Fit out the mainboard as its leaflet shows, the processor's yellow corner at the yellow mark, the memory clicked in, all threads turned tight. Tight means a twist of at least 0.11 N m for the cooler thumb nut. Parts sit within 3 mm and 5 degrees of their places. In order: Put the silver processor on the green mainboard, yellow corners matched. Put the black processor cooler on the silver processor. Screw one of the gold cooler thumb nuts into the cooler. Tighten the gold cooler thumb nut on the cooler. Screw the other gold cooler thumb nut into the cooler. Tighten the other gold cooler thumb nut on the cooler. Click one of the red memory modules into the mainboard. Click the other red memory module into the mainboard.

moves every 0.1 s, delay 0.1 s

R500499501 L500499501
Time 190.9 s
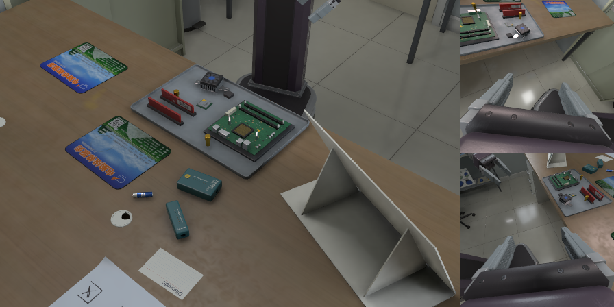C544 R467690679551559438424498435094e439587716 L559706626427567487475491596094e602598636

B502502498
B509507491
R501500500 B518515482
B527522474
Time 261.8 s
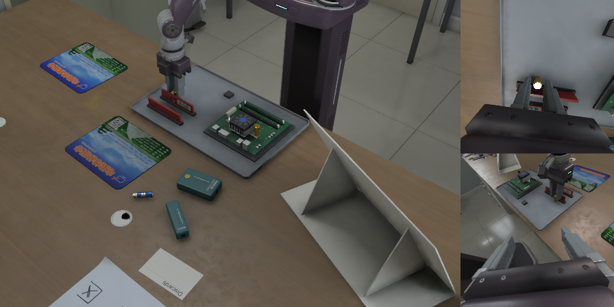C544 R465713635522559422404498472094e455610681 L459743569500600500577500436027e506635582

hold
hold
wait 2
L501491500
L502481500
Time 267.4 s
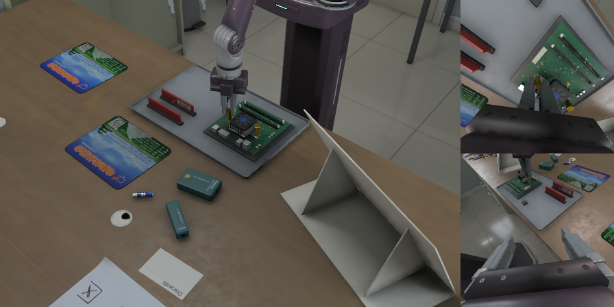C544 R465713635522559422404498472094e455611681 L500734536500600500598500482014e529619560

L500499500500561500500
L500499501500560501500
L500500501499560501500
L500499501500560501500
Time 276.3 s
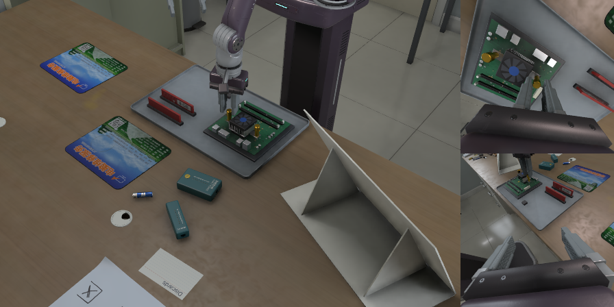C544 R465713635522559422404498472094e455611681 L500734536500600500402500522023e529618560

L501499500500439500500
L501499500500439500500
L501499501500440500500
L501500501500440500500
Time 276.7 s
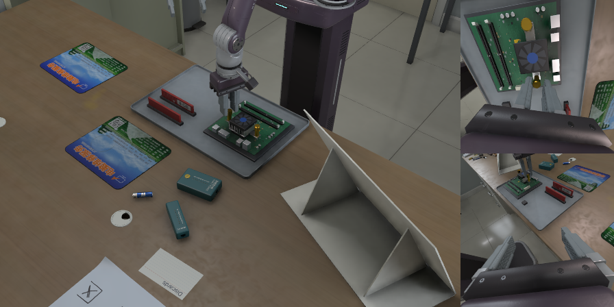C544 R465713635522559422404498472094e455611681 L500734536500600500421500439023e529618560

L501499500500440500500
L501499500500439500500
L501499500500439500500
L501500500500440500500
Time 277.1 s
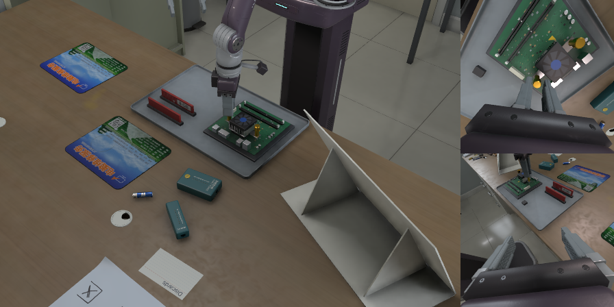C544 R465713635522559422404498472094e455611681 L500734536500600500498500400023e529618561

L501500500500439500500
L501499500500440501500
L501499500500440501500
L501499500500439500500
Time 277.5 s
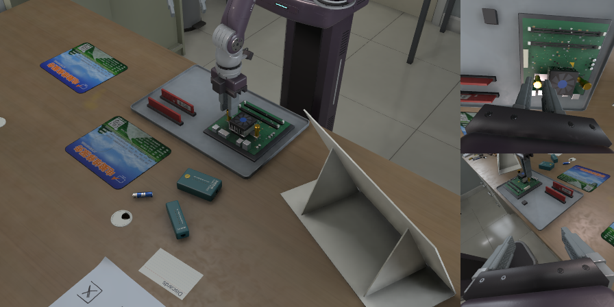C544 R465713635522559422404498472094e455611681 L500734536500600500568500427023e529618561

L501499501501439500500
L501499501500440500500
L502499500500440500500
L501499500500439500500
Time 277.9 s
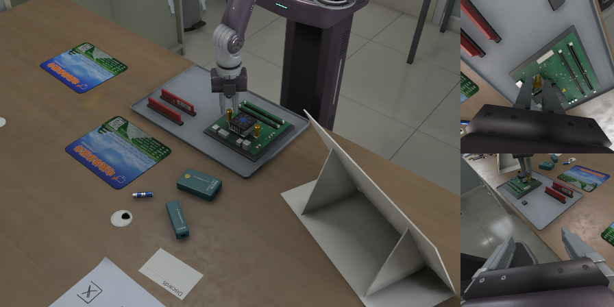C544 R465713635522559422404498472094e455611681 L500734536500600500600500507023e529618560

L501500500500440501500
L501500500500439501500
L501499500500440500500
L501499500500441500500
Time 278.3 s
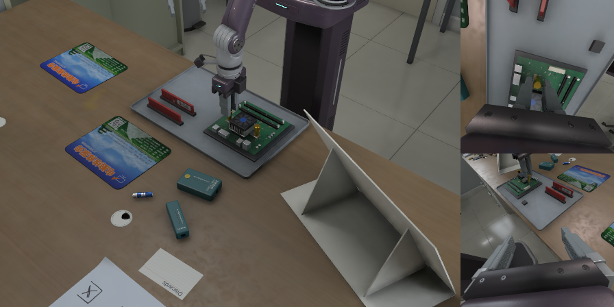C544 R465713635522559422404498472094e455611681 L500734536500600501558500582023e529619560

L501499501500440500500
L501499501500444500484
L501499500500465500500
L501499500500487500500
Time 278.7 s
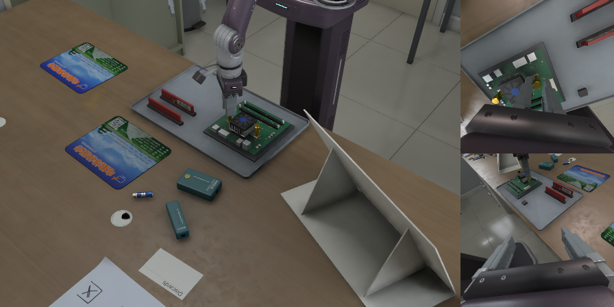C544 R465713635522559422404498472094e455611681 L500734536500600501465499594015e529618560

hold
L501499500500500500500
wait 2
L501499500500525500500
L501499500500549500500
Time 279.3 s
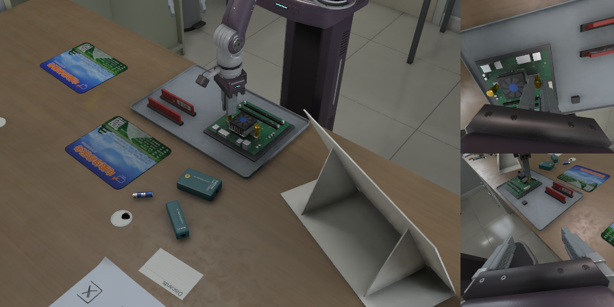C544 R465713635522559422404498472094e455611681 L500734536500600501454499589014e529618560

L501500500500560500500
L501500500500560500500
L501499500500560500500
L501499500500560501500
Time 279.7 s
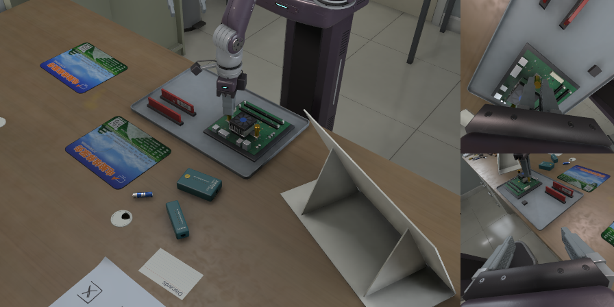C544 R465713635522559422404498472094e455611681 L500734536500600501531499595014e529619560

L501499500500561501500
L501500500500561500500
L501499500499561500500
L501499500500560500500
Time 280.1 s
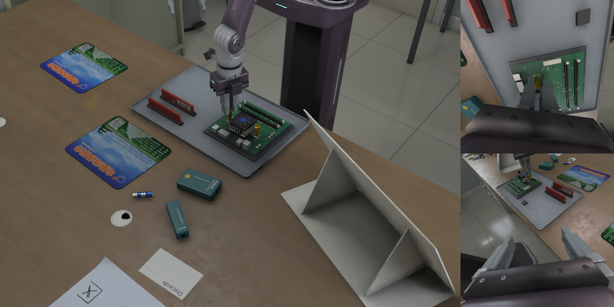C544 R465713635522559422404498472094e455611681 L500734536500600501593500537014e529618560

L501499500500560500500
L500499500500560500500
L500499500500560500500
L500499500500560500500
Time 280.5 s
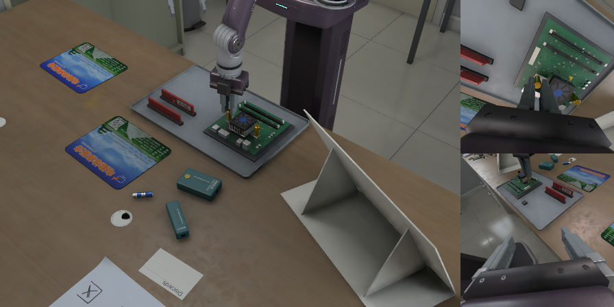C544 R465713635522559422404498472094e455611681 L500734536500600500592500461014e529618560

L500499500500561500500
L500499500500561501500
L500499500500560501500
L500499500500561501500
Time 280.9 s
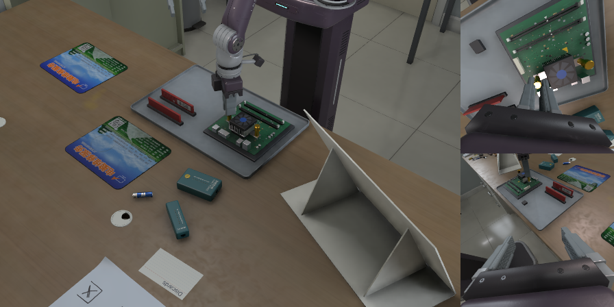C544 R465713635522559422404498472094e455611681 L500734536500600500517500402014e529619560

L500499500499560500500
L500499500499560500500
L500499500500560501500
L500499500500561501500
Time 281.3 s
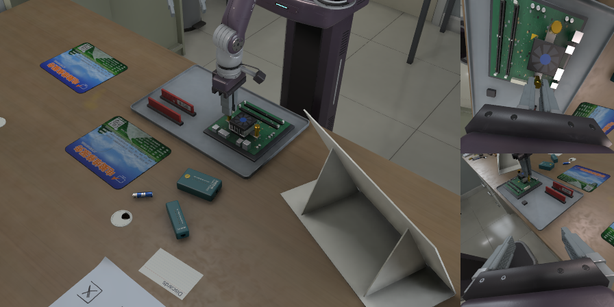C544 R465713635522559422404498472094e455611681 L500734536500600500435500424014e529619561

L500499500500561501500
L500499500499560501500
L500499500500560501500
L500499500500557500500
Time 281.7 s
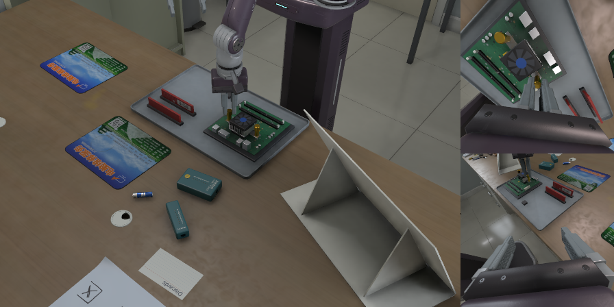C544 R465713635522559422404498472094e455611681 L500734536500600500400500502014e529619560

L500499500500536500500
L501499500500513501500
hold
hold
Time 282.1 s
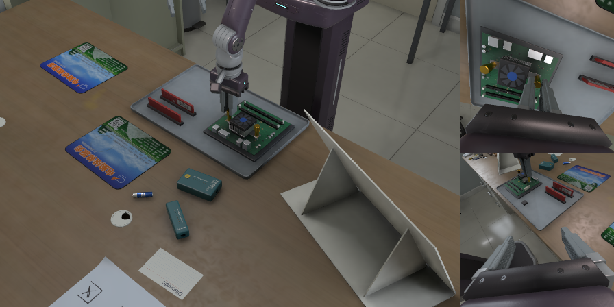C544 R465713635522559422404498472094e455611681 L500734536500600501416500554014e529619560

L501499500500500500510
L501499500500500500509
hold
L501499501
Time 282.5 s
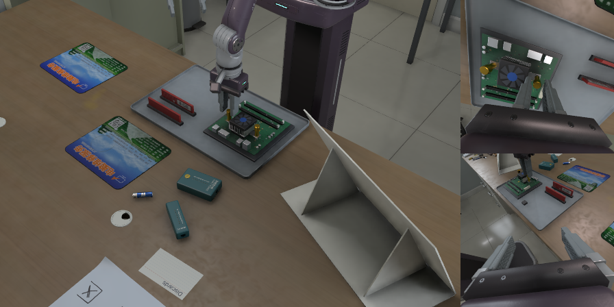C544 R465713635522559422404498472094e455611681 L500734536500600501416500554023e529619560

L501499501500496500500
L501499501500475500500
L501499500500453500500
L501499500500442500500
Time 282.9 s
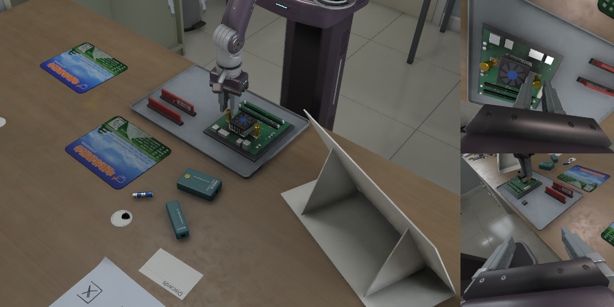C544 R465713635522559422404498472094e455611681 L500734536500600501409500541023e529619560

L501500500500440500500
L501500500500440500500
L501499500500439500500
L501499500500439500500
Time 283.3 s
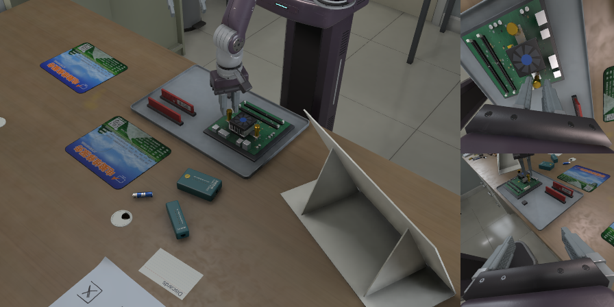C544 R465713635522559422404498472094e455611681 L500734536500600500409500458023e529619560

L501499500500440500500
L501500500500440500500
L501499501500439500500
L501499501500440500500
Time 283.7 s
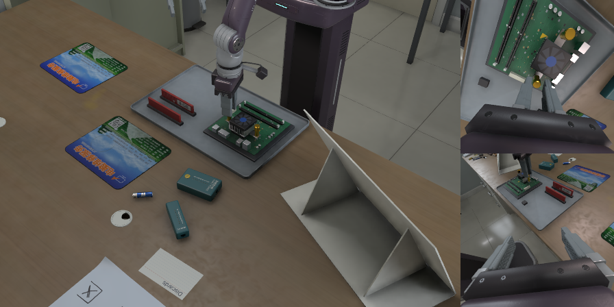C544 R465713635522559422404498472094e455611681 L500734536500600500465500406023e529618560

L501499500500440500500
L501500500500439500500
L501499500500440500500
L501499500501440500500
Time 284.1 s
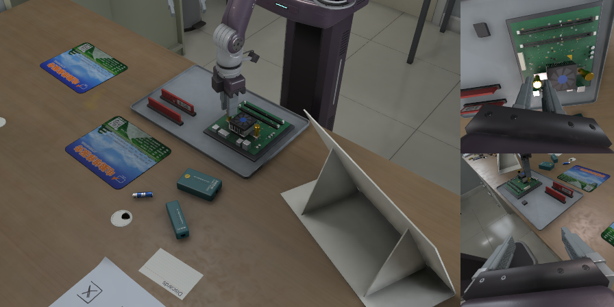C544 R465713635522559422404498472094e455611681 L500734536500600500551500414023e529618561

L501499500500439501500
L501500500500439500500
L501499501500439500500
L501499501500440500500
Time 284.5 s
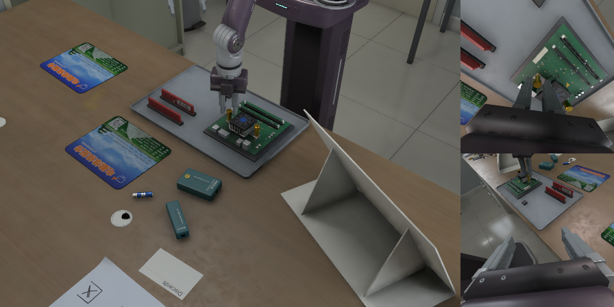C544 R465713635522559422404498472094e455611681 L500734536500600500599500485023e529619561

L501499501500440500500
L501500500500440501500
L501500500500440501500
L501499500500439500500
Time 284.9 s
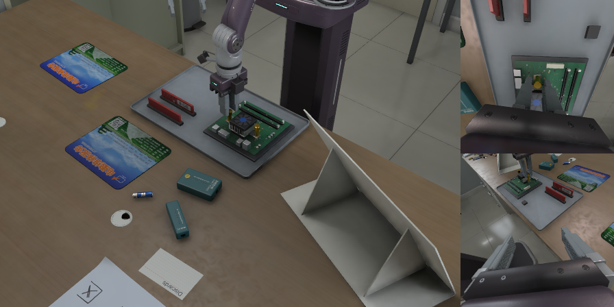C544 R465713635522559422404498472094e455611681 L500734536500600500567500574023e529619560

L501499500500439500500
L501499500500439500500
L501499500500444500484
L501499500500465500500
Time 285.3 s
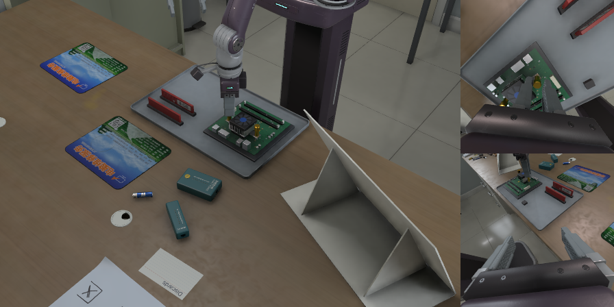C544 R465713635522559422404498472094e455611681 L500734536500600501495499600023e529619560

L501500500500486500500
hold
hold
hold
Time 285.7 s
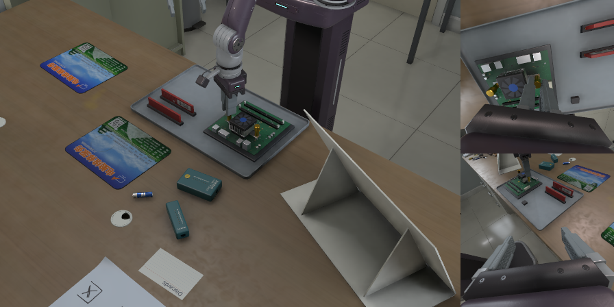C544 R465713635522559422404498472094e455611681 L500734536500600501453499588014e529619560

L501500500499525500500
L501500500499550500500
L501500500500560500500
L501500500500560500500
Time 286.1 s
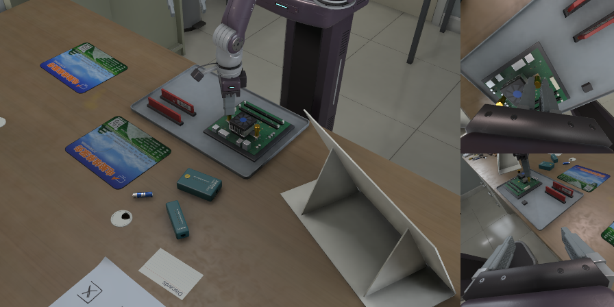C544 R465713635522559422404498472094e455611681 L500734536500600500498500600014e529619561

L501500500500560500500
L501500500500561500500
L501500500500560500500
L501500499500560500500
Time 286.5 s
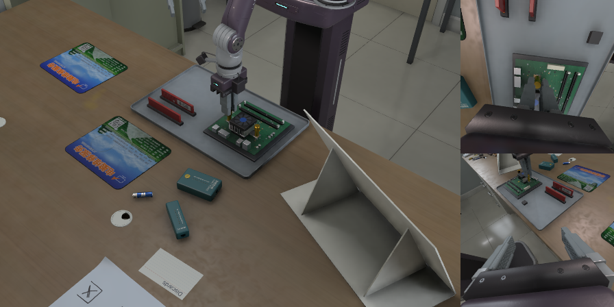C544 R465713635522559422404498472094e455611681 L500734536500600500576500565014e529619561

L501500499500561500500
L501499499500560500500
L501500499500560500500
L500500499500560500500
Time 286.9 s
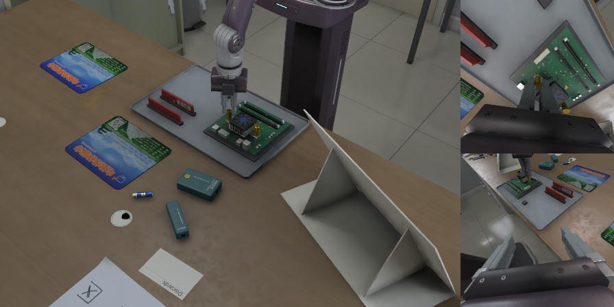C544 R465713635522559422404498472094e455611681 L500734536500600500598500483014e529619561

L500499499500561500500
L500499499500560500500
L500499499499561501500
L500500499499560501500
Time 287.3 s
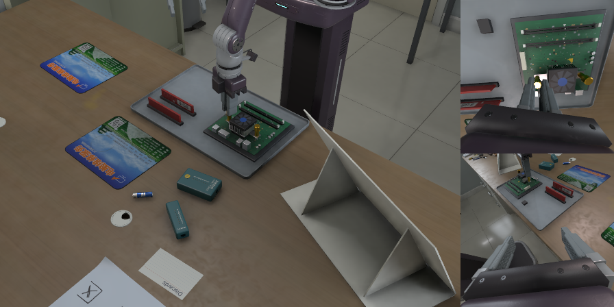C544 R465713635522559422404498472094e455611681 L500734536501600501548500412014e529619560

L500499500500560500500
L500499500500560500500
L500499500500561501500
L500499500500560501500
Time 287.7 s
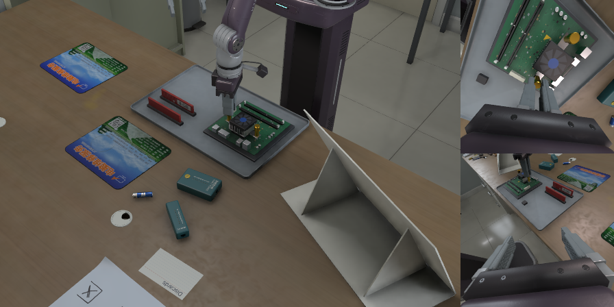C544 R465713635522559422404498472094e455611681 L500734536500600500463500407014e529619561

L500499500500560500500
L500499500500560500500
L500499500500561501500
L500499501500560501500
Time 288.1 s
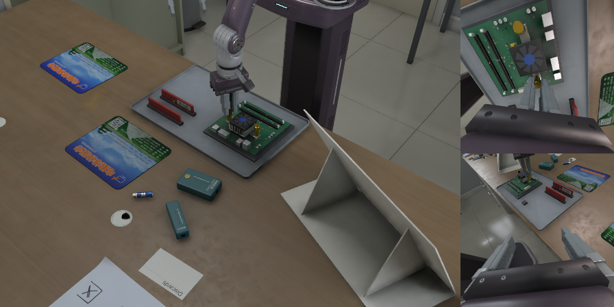C544 R465713635522559422404498472094e455611681 L500734536500600500408500460014e529619560

L500499501500560501500
L500499501500557501500
L501499501500536501500
L501499501500514501500
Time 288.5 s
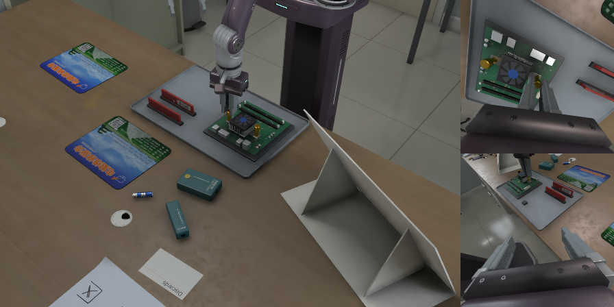C544 R465713635522559422404498472094e455611681 L500734536500600500413500550014e529619560

hold
L501499501500500500500
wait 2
L501499501500500500510
L501499501500500500509
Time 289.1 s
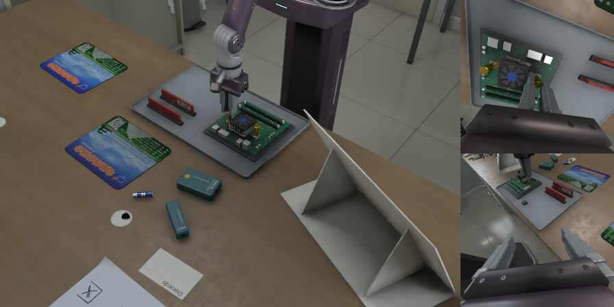C544 R465713635522559422404498472094e455611681 L500734536500600500416500554014e529619561

hold
hold
L501499499500496500500
L501499499500475500500
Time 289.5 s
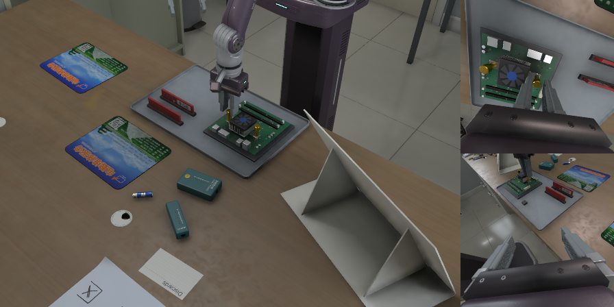C544 R465713635522559422404498472094e455611681 L500734536500600500416500554023e529619561

L501499500500452500500
L501499501500441500500
L501499501500440500500
L501499500500440500500
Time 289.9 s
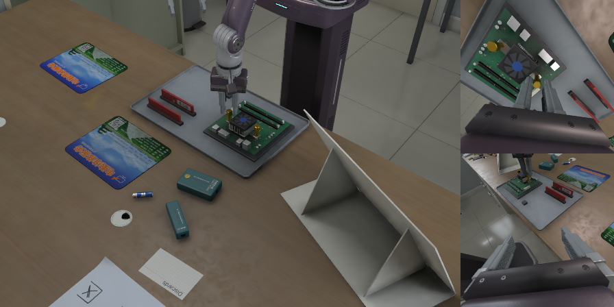C544 R465713635522559422404498472094e455611681 L500734536500600500400500499023e529619561

L501500500500439500500
L501500500500438500500
L501499500500439500500
L501499500500439500500
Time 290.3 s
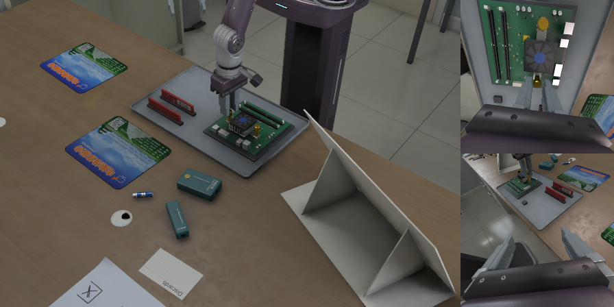C544 R465713635522559422404498472094e455611681 L500734536500600500429500430023e529619561

L501499500500438500500
L501499500500439500500
L501499500500440500500
L501499500500439500500
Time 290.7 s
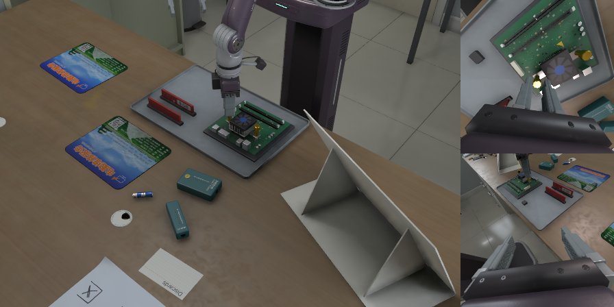C544 R465713635522559422404498472094e455611681 L500734536500600500522500402023e529619561

L501500501500439500500
L501500501500439500500
L501499500500439501500
L501499500500439501500
